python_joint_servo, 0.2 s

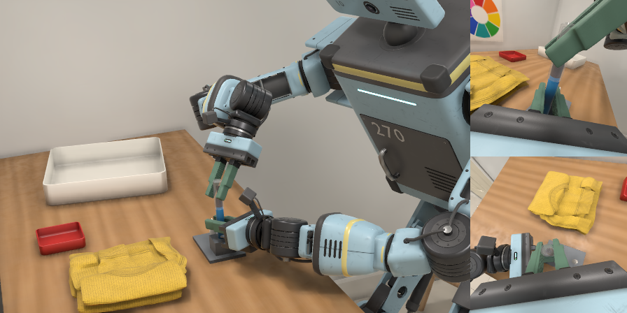R joints 99 39 -65 124 -132 89 59, 535 -120 142, 59 17 -79, 28 -96 0, 18. L joints 85 19 -78 87 128 -14 108, 533 -139 67, 19 -97 -12, -98 -20 0, 14. Torso joints 356. Base. Camera 1291 1120 739, -51 -79 -34, -82 56 -6
right.servo_j([1.720, 0.681, -1.135, 2.172, -2.309, 1.558, 1.026])
right.gripper.move(0.018)
left.servo_j([1.489, 0.326, -1.364, 1.512, 2.227, -0.247, 1.887])
left.gripper.move(0.014)
torso.move(0.356)
base.move(0.000, 0.000, 0.000)

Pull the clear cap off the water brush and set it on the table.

right.servo_j([1.747, 0.675, -1.113, 2.173, -2.272, 1.583, 1.023])
right.gripper.move(0.000)
left.servo_j([1.476, 0.322, -1.359, 1.502, 2.226, -0.255, 1.874])
left.gripper.move(0.000)
